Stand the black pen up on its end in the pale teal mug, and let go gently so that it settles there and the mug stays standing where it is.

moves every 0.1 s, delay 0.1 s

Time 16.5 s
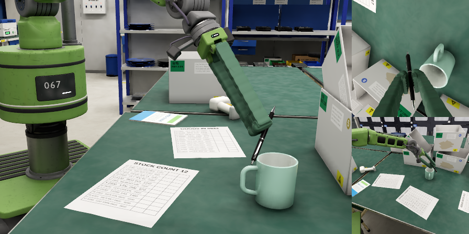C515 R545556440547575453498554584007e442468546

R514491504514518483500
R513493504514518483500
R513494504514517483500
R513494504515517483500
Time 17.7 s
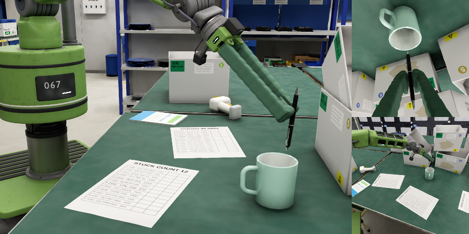C515 R558550444560568457559500581007e443472547

hold
R500500500
R500506500
R500513500500501500500
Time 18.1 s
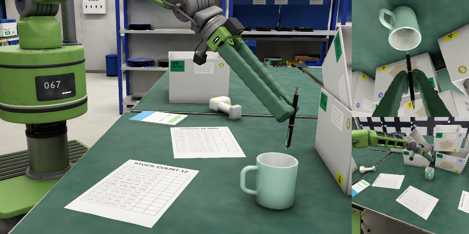C515 R558551444560568457559500581007e443472547

R500522499500503500500
R500530499500504501500
R500534499500504501500
R500534499500503500500
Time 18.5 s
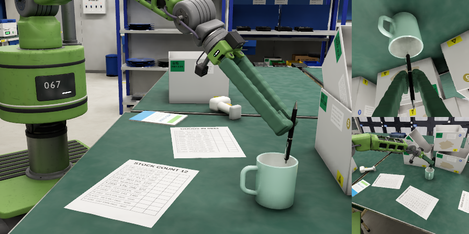C515 R558562444557569455562500578007e445481547

R500531499
R500529500
R500524500
R500518500
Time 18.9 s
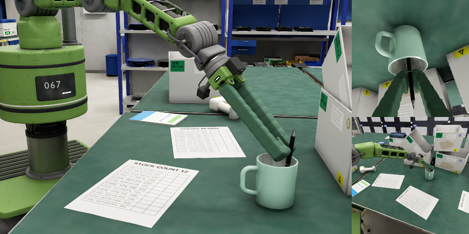C515 R558575444556569454564500577007e446492547

R500512499
R500507500
R500502500
hold
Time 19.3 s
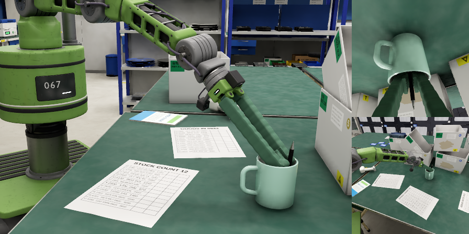C515 R558580444556568454564500577007e446495547

hold
R500500500501500500506
hold
hold
